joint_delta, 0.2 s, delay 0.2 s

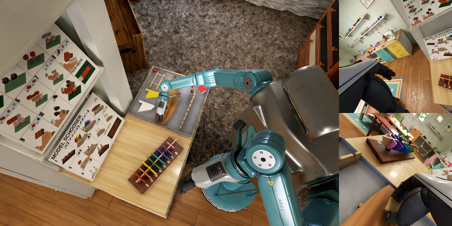R joints 16 47 -12 55 91 -60 -84, 406 -469 32, 0 0 -100, 66 75 -1, 28, tips 15 24 124, 21 67 125, 4 67 125. L joints 121 16 -61 84 77 -115 63, 448 71 670, 0 0 -100, -100 0 0, 96, tips 15 12 123, 21 -106 124, 4 -106 125. Torso joints 401. Base. Camera 568 146 1273, -15 -44 -88, -95 33 0

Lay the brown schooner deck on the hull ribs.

R516531488604463490644485t503532488i499479493m501488496 L499500500499499501499500
